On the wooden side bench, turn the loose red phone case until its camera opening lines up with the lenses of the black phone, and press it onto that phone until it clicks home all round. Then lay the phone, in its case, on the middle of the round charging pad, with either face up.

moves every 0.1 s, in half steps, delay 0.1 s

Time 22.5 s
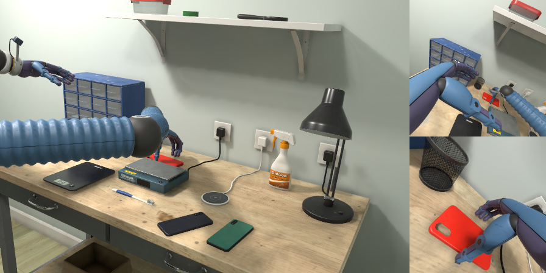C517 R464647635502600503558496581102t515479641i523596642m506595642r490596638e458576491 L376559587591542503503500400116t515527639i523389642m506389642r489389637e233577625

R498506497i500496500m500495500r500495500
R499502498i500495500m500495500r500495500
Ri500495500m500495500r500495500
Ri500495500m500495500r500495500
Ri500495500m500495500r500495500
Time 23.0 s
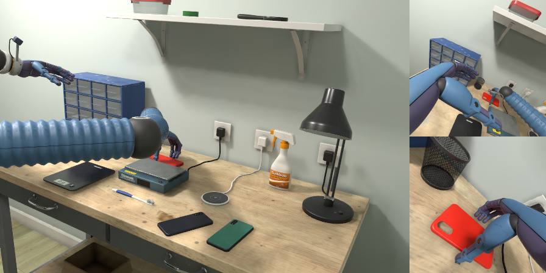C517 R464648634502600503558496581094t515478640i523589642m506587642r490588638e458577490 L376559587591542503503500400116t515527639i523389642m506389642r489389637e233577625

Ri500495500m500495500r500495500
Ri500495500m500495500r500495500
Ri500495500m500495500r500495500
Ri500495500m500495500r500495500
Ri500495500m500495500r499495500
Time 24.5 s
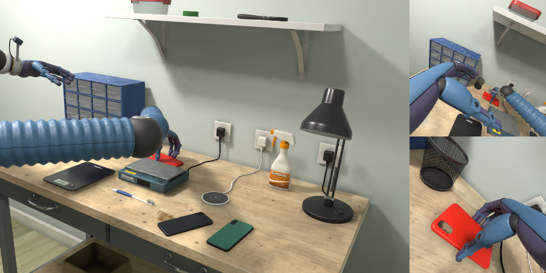C517 R464646634502600503558496581078t515482642i523576643m506576643r489572638e459576490 L376559587591542503503500400116t515527639i523389642m506389642r489389637e233577625

R496480498
R499482498
R499488498
hold
hold
R499494498
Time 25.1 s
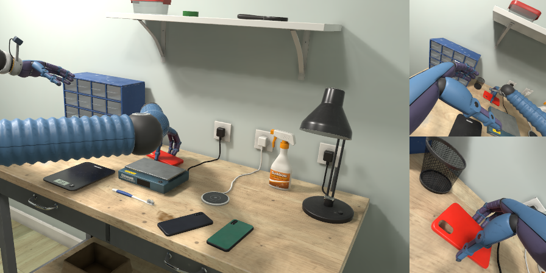C517 R464643634502600504558496581078t515482642i523576643m506576643r489572638e459574490 L376559587591542503503500400116t515527639i523389642m506389642r489389637e233577625

R499488498
R499480498
R498472497
R500466493
R502460486500504500500
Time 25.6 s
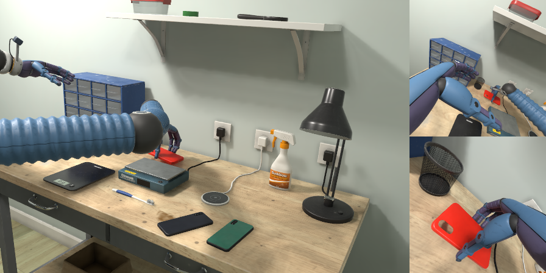C517 R464640634502600504558496581078t515482642i523576643m506576643r489572638e459573490 L376559587591542503503500400116t515527639i523389642m506389642r489389637e233577625

R501456479500510500500
R504456472500518500500e504478492
R506458465500526500500e504474492
R509458453497532500500
R512462440497536500500
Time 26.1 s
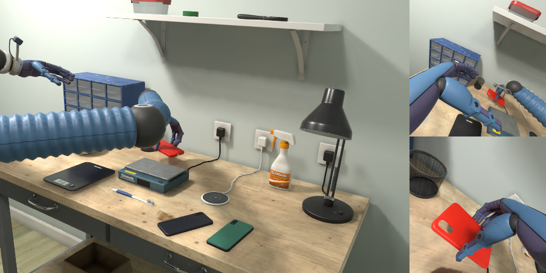C517 R466629627503600504570496571078t515483642i523576643m506576643r489572638e461567485 L376558587591542503503500400116t515527639i523389642m506389642r489389637e233577625

R515462431500538500500
R518466421500538500500
R519470413498538501500e516486458
R519474407498538501500e516484452
R522476400497538500500
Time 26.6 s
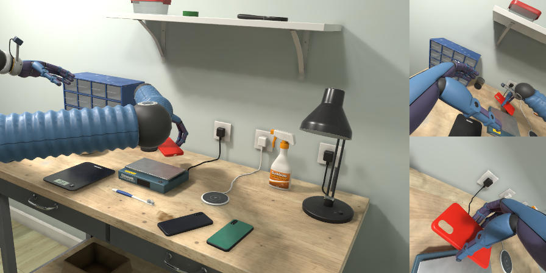C517 R471621607503600502590496542078t515483642i523576643m506576643r489572638e466563474 L376558587591542503503500400116t515527639i523389642m506389642r489389637e233577625

R522484395497538500500
R525480395498538501500
R524486393498536501500e516498435
R523492392497536500500e511498436
R524492393497536500500e510502434
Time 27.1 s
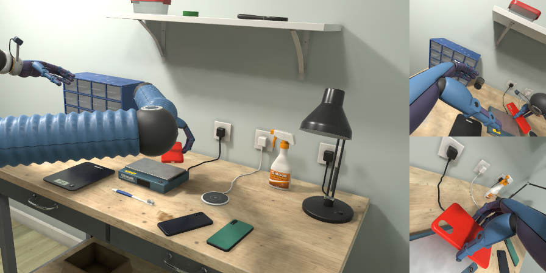C517 R478618580504600501599496510078t515483642i523576643m506576643r489572638e471561455 L376559587591542503503500400116t515527639i523389642m506389642r489389637e233577625

R524496393498534501500e509508433
R524500393498534501500e506506432
R523502392498534501500
R523504392497534500500
R524506393497532500500
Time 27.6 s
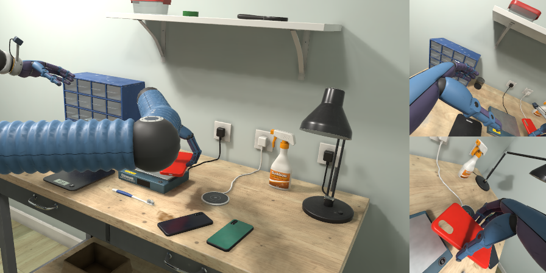C517 R485618551504600500597496478078t515483642i523576643m506576643r489572638e473562435 L376559587591542503503500400116t515527639i523389642m506389642r489389637e233577625

R524510393498532501500
R524514393498534501500e496512430
R524516393498536501500e494506434
R524518396500536500500
R522522397499536498500
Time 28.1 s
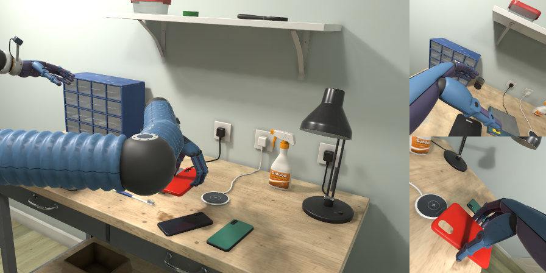C517 R492623523503600499586497449078t515483642i523576643m506576643r489572638e473564414 L376559587591542503503500400116t515527639i523389642m506389642r489389637e232577625

R522526400497538500500
R523528405498538501500
R519528417500534500500
R515524431500530500500
R509520446498524501500
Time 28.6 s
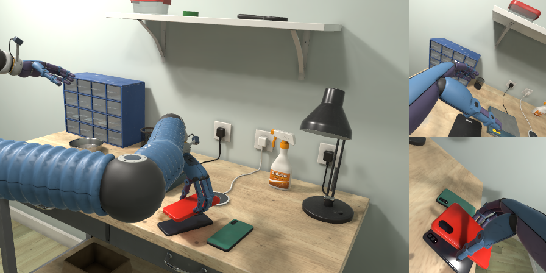C517 R499631498503600498564496424078t515483642i523576643m506576643r489572638e469568397 L376559587591542503503500400116t515527639i523389642m506389642r489389637e232577625

R507518457498520501500e496498485
R505514471499514498500e498492491
R503506480499510498500
R500502490500506500500
hold
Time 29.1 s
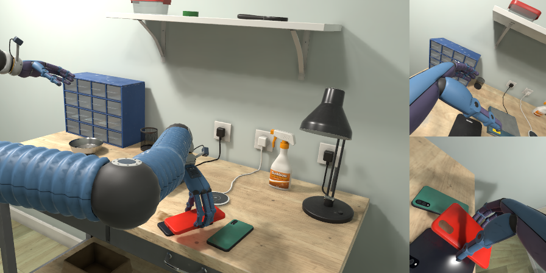C517 R501635489502600496552496415078t515483642i523576643m506576643r489572638e468568391 L376559587591542503503500400116t515527639i523389642m506389642r489389637e232577625

hold
R496496498
R496496501
R493498508501500502500
R488502517502500503500
R485508527504498505500
R481512535505498506500
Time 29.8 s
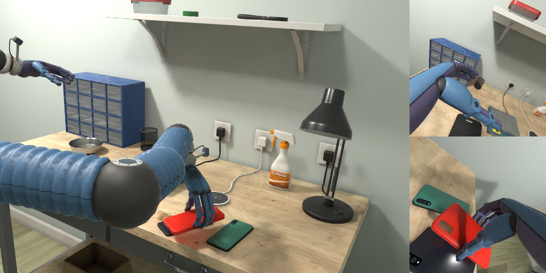C517 R500636491501600497552497415078t515483642i523576643m506576643r489572638e468568392 L376559587591542503503500400116t515527639i523389642m506389642r489389637e232577625

R479514539505498509500
R481518537507498512500
R484518528509498511500
R489514516507500510500
R495508506505500506500
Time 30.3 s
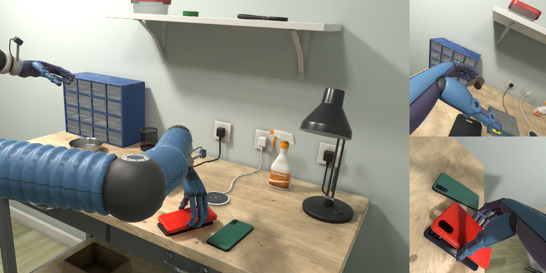C517 R495642500492600502553506416078t515483642i523576643m506576643r489572638e470569399 L376559587591542503503500400116t515527639i523389642m506389642r489389637e232577625

R497504502504500505500
R497506500
R499508498
R499508498
R497506500
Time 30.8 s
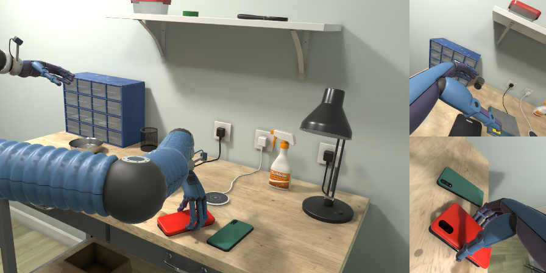C517 R495645502488599505553511416078t515483642i523576643m506576643r489572638e470570399 L376559587591542503503500400116t515527639i523389642m506389642r489389637e232577625

R496502501
R494498505
R492496506
R492496506
R494496505496498498500
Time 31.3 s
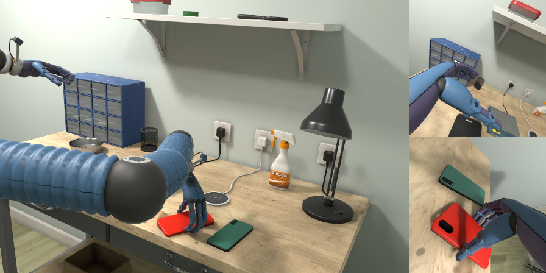C517 R494646502488599505553511416078t515483642i523576643m506576643r489572638e470570400 L376559587591542503503500400116t515527639i523389642m506389642r489389637e232577625

R494496505491498495500
R495498504490500493500
R495498504492500493500
R497498502494500495500
R497496502492500496500
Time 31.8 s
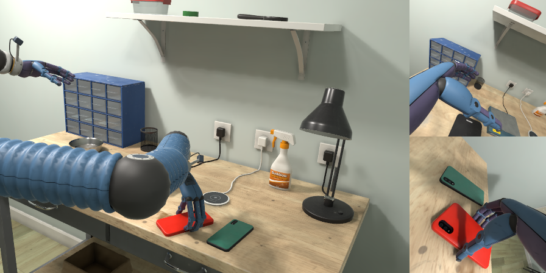C517 R494647503492600499554503416078t515483642i523576643m506576643r489572638e471571404 L376559587591542503503500400116t515527639i523389642m506389642r489389637e232577625

R496496501493500498500
R496496501496500498500
hold
hold
R497496500
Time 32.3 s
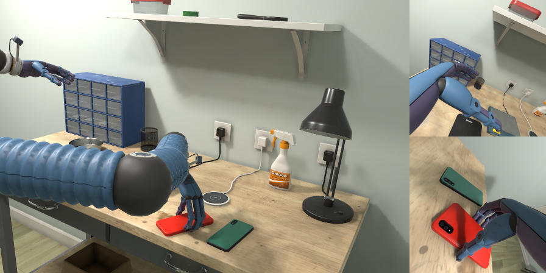C517 R493647503495600494554498416078t515483642i523576643m506576643r489572638e471571407 L376559587591542503503500400116t515527639i523389642m506389642r489389637e232577625

R497498500t500505501i500498499m500498499
Rt500502501i500499500m500499500r500499500
Rt500500501i500501500m500501500r500501500
Rt500500499
Rt500498498i500501500m500501500r500502500
Ri500501500m500501500r500502500
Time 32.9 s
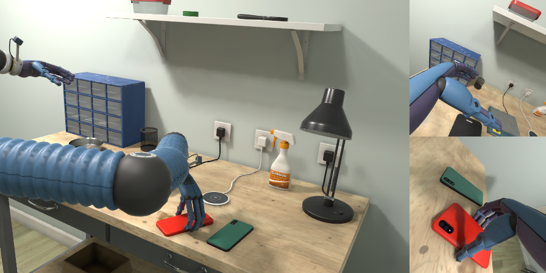C517 R493647503495600494554498416081t515481642i523577643m506577643r489572638e471571407 L376559587591542503503500400116t515527639i523389642m506389642r489389637e232577625

Rt500498499i500503500m500503500r500504500
Rt500496500i500508500m500508500r500508500
Ri500514499m500514499r500514500
Rt501495499i500518499m500518499r500518499
Rt501495498i500516499m500516499r500520499
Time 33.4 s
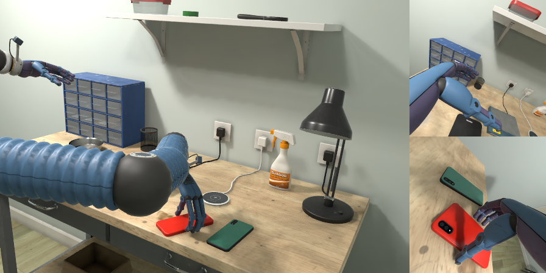C517 R493647503494600494554498416094t515477640i523586643m506586643r489583638e471571407 L376559587591542503503500400116t515527639i523389642m506389642r489389637e232577625

Ri500513500m500513500r500518500
Ri500508500m500509500r500512500
hold
hold
hold
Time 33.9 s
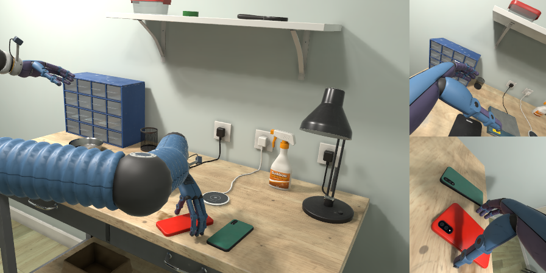C517 R493647503495600494554498416116t515473638i523607642m506607642r489608638e471571407 L376559587591542503503500400116t515527639i523389642m506389642r489389637e232577625

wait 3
Rt500501501
Rt500502501
Rt500503501
R497494500
R497492500
R497490500t500501500
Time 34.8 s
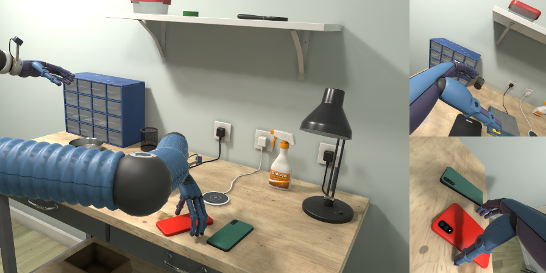C517 R493647503495600494554498416116t516476640i523607642m506607642r489608638e471571407 L376559587591542503503500400116t515527639i523389642m506389642r489389637e232577625

R499484498
R497480500
R496478501499492498500
R496478501499484498500e500492500
R496482501499474498500e499488496
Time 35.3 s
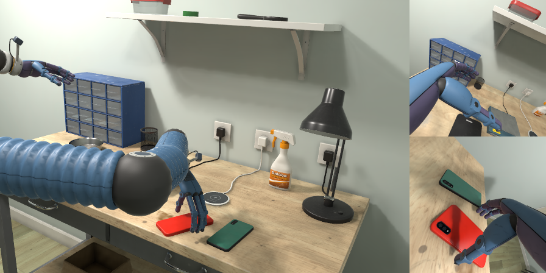C517 R493644504495600494556498417115t516477640i523607642m506607642r489608638e471570406 L376559587591542503503500400116t515527639i523389642m506389642r489389637e232577625

R494486502498466497500
R492488503499460496500
R492488503499460496500
R492488503500462497500
R494488505500462497500
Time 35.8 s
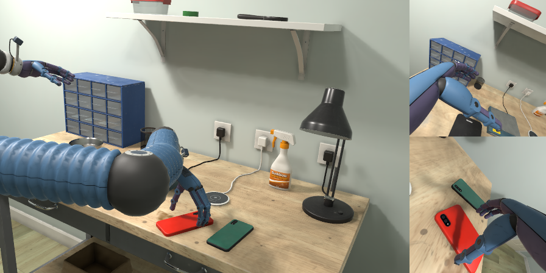C517 R493641504500600492578495438115t516477640i523607642m506607642r489608638e470569402 L376559587591542503503500400116t515527639i523389642m506389642r489389637e232577625

R492488506499462496500
R492488506499462496500
R491488505500460497500
R491488505500460497500
R491490505502462496500
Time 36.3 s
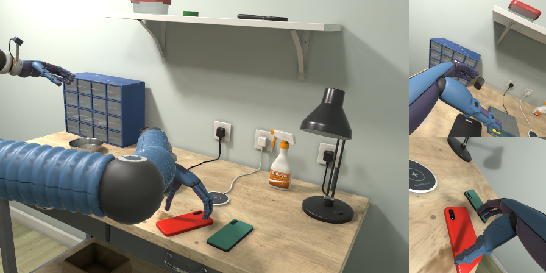C517 R492639506505599492595492470115t516477640i523607642m506607642r489608638e469569395 L376559587591542503503500400116t515527639i523389642m506389642r489389637e232577625

R490490507502462496500
R492490506502462496500
R492490506502462496500
R492490506503462498500
R489490506503462498500
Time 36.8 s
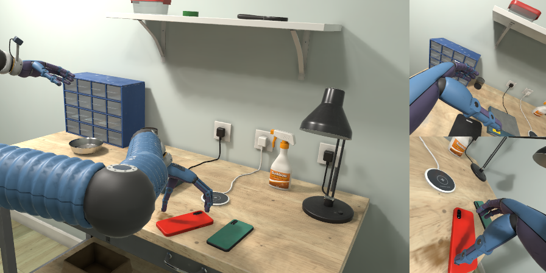C517 R491638508511599495599489505115t516477640i523607642m506607642r489608638e466569386 L376559587591542503503500400116t515527639i523389642m506389642r489389637e232577625

R489490506502462496500
R489492506503460498500
R492492506503460498500
R494492505503464498500
R495494504502478499500
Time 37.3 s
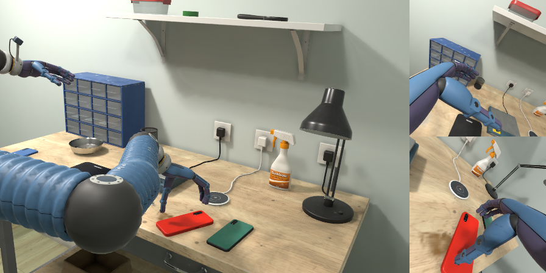C517 R489636510514599501591486540115t516477640i523607642m506607642r489608638e462570376 L376559587591542503503500400116t515527639i523389642m506389642r489389637e232577625

hold
hold
hold
hold
R494494502502484499500
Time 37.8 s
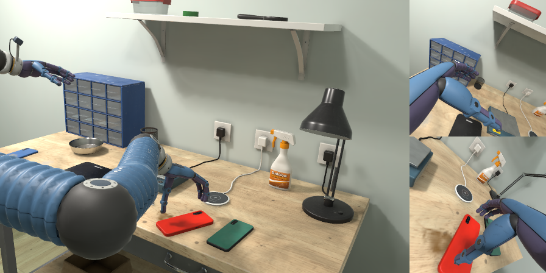C517 R489636511514599503586486548115t516477640i523607642m506607642r489608638e461570374 L376559587591542503503500400116t515527639i523389642m506389642r489389637e232577625

R491492505502468499500
R491492505503462498500
R492494506503460498500
R492496506504460499500
R492496506504462499500
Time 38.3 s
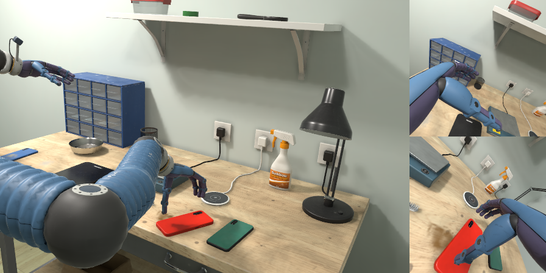C517 R487635512514599509571484569115t516477640i523607642m506607642r489608638e458570369 L376559587591542503503501400116t515527639i523389642m506389642r489389637e232577625

R494496505504462499500
R492494506504462499500
R494494505504462499500
R495496506503462500500
R494498505503460500500
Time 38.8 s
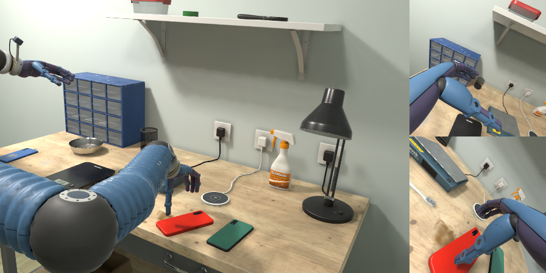C517 R486635515511598516542481589115t516477640i523607642m506607642r489608638e456570364 L376559587591542503503500400116t515527639i523389642m506389642r489389637e232577625

R494498505503460500500
R495498504504462499500
R495500506504462502500
R496500505504460502500
R496500505503460500500
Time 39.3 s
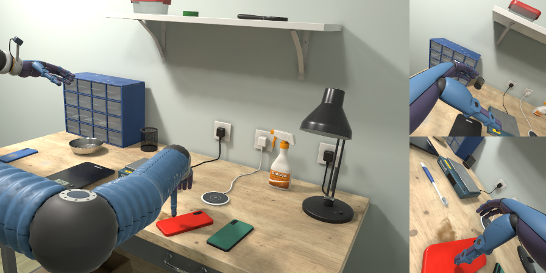C517 R485636516503598521508478597115t516477640i523607642m506607642r489608638e456570365 L376559587591542503503500400116t515527639i523389642m506389642r489389637e232577625

R495500504503462500500
R494502505504460502500
R495502504504460502500
R498502504504462502500
R498502504501464502500
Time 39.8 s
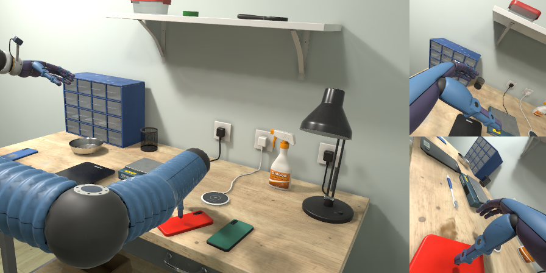C517 R484637518494597524473475593115t516477640i523607642m506607642r489608638e459571370 L376559587591542503503500400116t515527639i523389642m506389642r489389637e232577625

R497504502501466502500e519496538 Le504502502
R496506501501476502500
R498508501503482500500
R497510500
R496510498
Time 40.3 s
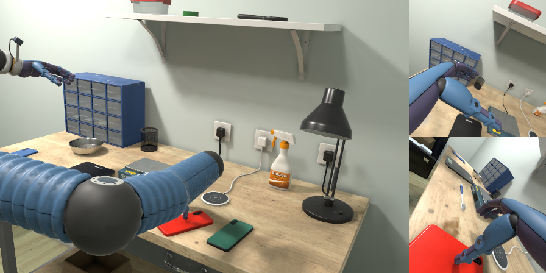C517 R484640519486596524451473583115t516477640i523607642m506608642r489608638e462570377 L376559587591542503503500400116t515527639i523389642m506389642r489389637e232577625

R496510498497500500500
R497514500
R497522500500500500500
R499528498
R499534498t499500500
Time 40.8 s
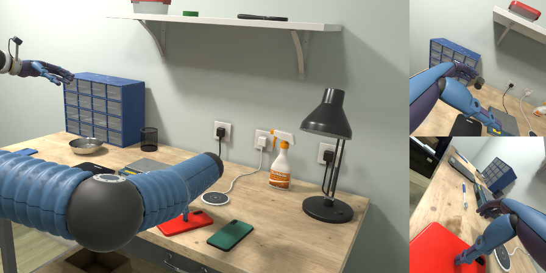C517 R483642519487597521450475583116t516476639i523607642m506608642r489608638e463570379 L376558587591542503503500400116t515527639i523389642m506389642r489389637e232577625

R499542496t499501501
R499548496t499502501
R500552493t499503501
R500552493t498504501
R500550490
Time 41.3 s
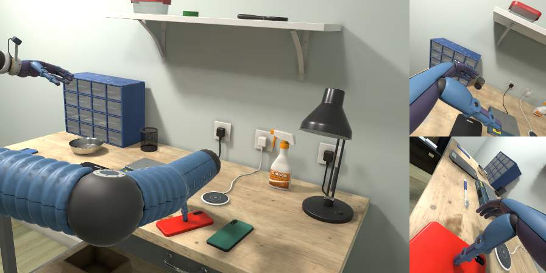C517 R483643520491598517450481584116t517475640i523607642m506608642r489608638e464570381 L375559587591541503503500400116t515527639i523389642m506389642r489389637e233577625

Rt497506502
hold
R501548489t496507502
R500534487t496505501i500503500m500502500r500502500
R502520486t495505501
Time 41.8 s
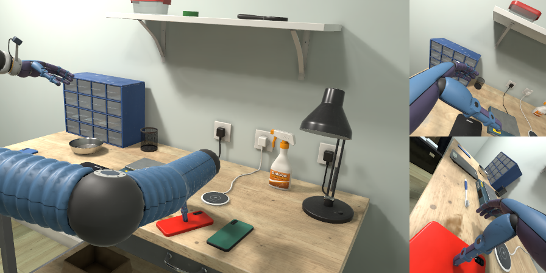C517 R483643520492598517449481584116t517474639i523607642m506608642r489608638e464570381 L376559587591542503503500400116t515527639i523389642m506389642r489389637e233577625

R500506490
R495496494
R495488496
R496484498t496501500
R494482499504498502500t499500500
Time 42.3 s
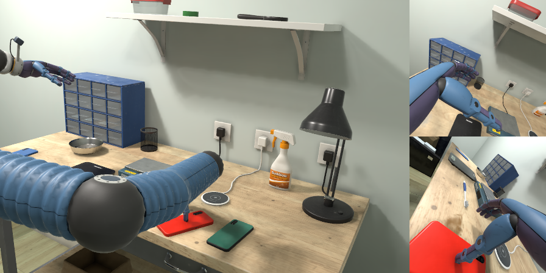C517 R484642518488597520450477584115t514479640i523609642m506609642r489610638e463571379 L377559586591542503503500400116t515527639i523389642m506389642r489389637e233577625

R495482496496500495500t502496499
R500486490488500491500t503495499
R508492481483500491500
R517500469481500489500 L499498498
R519504463481500489500
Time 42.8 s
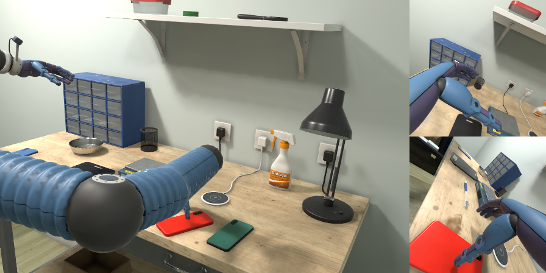C517 R485639516492599513449484585116t515474639i523609642m506609642r489610638e463570378 L376559587591542503503500400116t515527639i523389642m506389642r489389637e232577625

R517506467485500491500
R510504477491500495500
R503502488
R499498496499500498500
hold
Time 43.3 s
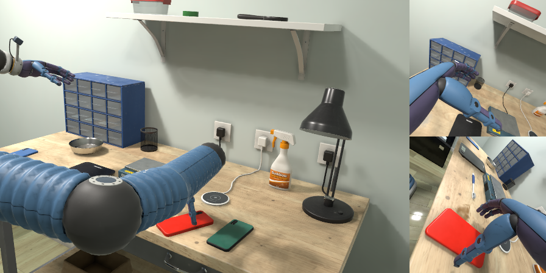C517 R489642509498600503448497586116t515474639i523609642m506609642r489610638e462570377 L376559587591542503503500400116t515527639i523389642m506389642r489389637e232577625

hold
R496504498
R498514497500498500500
R498518494
R498516497
R496514498
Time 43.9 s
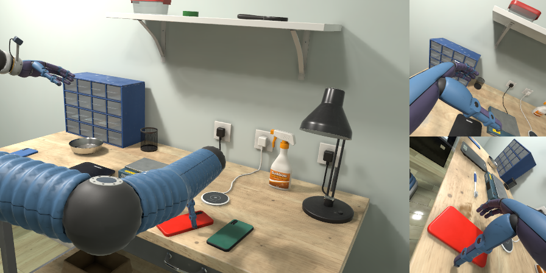C517 R490645508498600503448497585116t515474639i523609642m506609642r489610638e462570377 L376559587591542503503500400116t515527639i523389642m506389642r489389637e232577625

R496514498
R497512500
R497508500
R497502500
hold
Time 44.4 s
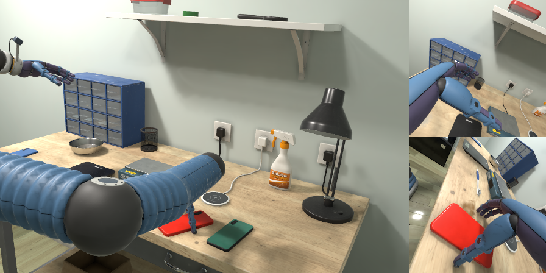C517 R489648508498600503448497585116t515474639i523609642m506609642r489610638e462571377 L376559587591542503503500400116t515527639i523389642m506389642r489389637e232577625

hold
R498498501
R497496502t500502501i500498500m500498500r500498500
Rt500505502i500494500m500495500r500495500
Rt500508502i500492500m500491500r500492500
Rt500511502i500490500m500489500r500490500
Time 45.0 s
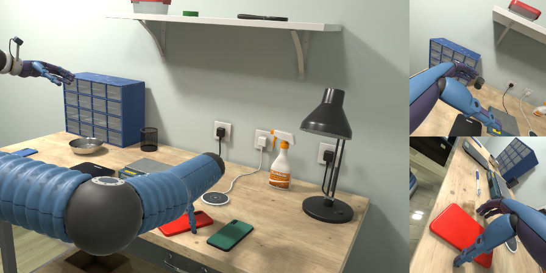C517 R489648508498600502448497585116t515474639i523607642m506607642r489607638e462571377 L376559587591542503503500400116t515527639i523389642m506389642r489389637e232577625

Rt500511501i500490500m500489500r500490500
Rt500510503i500490500m500490500r500490500
Rt500511501i500490500m500490500r500490500
Rt500504503i500490500m500490500r500490500
Rt500501500i500490500m500489500r500490500
